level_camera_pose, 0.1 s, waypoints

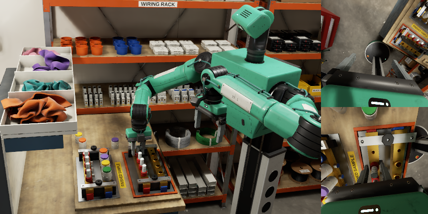R -49 948 1491, 0 100 -1, 95 1 33, 34. L 209 644 1172, 0 100 0, -56 0 83, 110. Base. Camera 1039, 3 43 90, 100 -6 0
R488737623500600499595501533034 L552661543500600500444500583110 B500500500

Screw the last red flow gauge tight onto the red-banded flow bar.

R487737623500600499586500551034
